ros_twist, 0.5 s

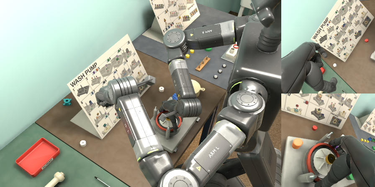R 270 46 904, 2 -4 -100, 71 -70 4, 96, tips 15 -16 121, 21 108 123, 4 108 124, -12 104 121, -28 102 104. L 417 254 1143, 0 0 -100, -77 64 -1, 41, tips 15 -8 117, 15 -85 118, 6 -43 74, -10 -40 66, -21 -39 59. Base. Camera 100 855 1927, 24 -65 -72, -94 -35 1

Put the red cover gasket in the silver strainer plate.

right_twist: {linear: {x: -0.001, y: 0.001, z: -0.011}, angular: {x: 0.00, y: 0.00, z: 0.00}}
right_gripper: {position: 0.096}
right_thumb: {thumb_x: 0.000, thumb_y: 0.000, thumb_z: 0.000}
right_index: {index_x: 0.000, index_y: 0.000, index_z: 0.000}
right_middle: {middle_x: 0.000, middle_y: 0.000, middle_z: 0.000}
right_ring: {ring_x: 0.000, ring_y: 0.000, ring_z: 0.000}
right_little: {little_x: 0.000, little_y: 0.000, little_z: 0.000}
left_twist: {linear: {x: 0.000, y: 0.000, z: 0.000}, angular: {x: 0.00, y: 0.00, z: 0.00}}
left_gripper: {position: 0.041}
left_thumb: {thumb_x: 0.000, thumb_y: 0.000, thumb_z: 0.000}
left_index: {index_x: 0.000, index_y: 0.000, index_z: 0.000}
left_middle: {middle_x: 0.000, middle_y: 0.000, middle_z: 0.000}
left_ring: {ring_x: 0.000, ring_y: 0.000, ring_z: 0.000}
left_little: {little_x: 0.000, little_y: 0.000, little_z: 0.000}
cmd_vel: {linear: {x: 0.000, y: 0.000}, angular: {z: 0.000}}
